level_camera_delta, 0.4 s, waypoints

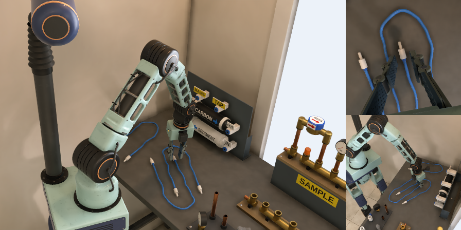R 86 1185 1443, -5 99 16, 95 0 30, 30. Base. Camera 1226, 4 56 82, 100 -6 0

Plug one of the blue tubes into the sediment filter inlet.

R499519504501500500500 B500500500
